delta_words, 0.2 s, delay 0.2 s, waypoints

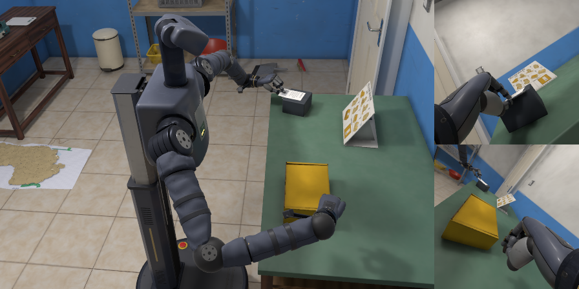R 289 1033 969, 17 91 39, 37 -42 83, 0, tips 21 44 80, 18 48 125, 6 44 74, -10 40 66, -22 39 60. L 257 1087 1843, 76 52 -39, -46 85 24, 0, tips 16 -40 123, 17 -53 126, 6 -43 67, -10 -40 59, -21 -40 54. Base. Camera 1987, -4 60 80, 100 6 0

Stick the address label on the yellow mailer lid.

R up 1 cw 1t500500500i500500500m500500500r500499501l500500500 L left 1 up 7 tipaway 0t501490497i502516493m500499495r500499498l500499498 B500500499
